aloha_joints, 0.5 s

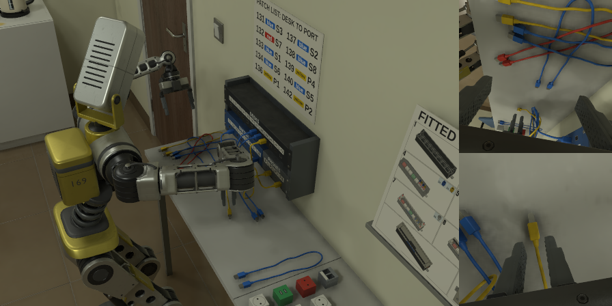R joints 91 24 -112 98 88 -73 4, 417 -87 56, -1 -7 -100, -94 33 -1, 24. L joints 51 69 -39 82 -73 98 99, 431 382 185, -1 -53 -85, 100 -2 0, 100. Torso joints 376. Base. Camera -209 -1341 1245, 37 73 -57, 89 -45 0
[0.888, 1.211, -0.672, 1.426, -1.271, 1.713, 1.733, 0.91, 1.594, 0.419, -1.951, 1.719, 1.532, -1.269, 0.074, 0.22, 0.376, 0.000, 0.000, 0.000]

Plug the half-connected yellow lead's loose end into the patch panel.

[0.889, 1.210, -0.671, 1.425, -1.273, 1.716, 1.734, 0.91, 1.549, 0.469, -2.003, 1.731, 1.475, -1.121, 0.095, 0.22, 0.376, 0.000, 0.000, 0.000]
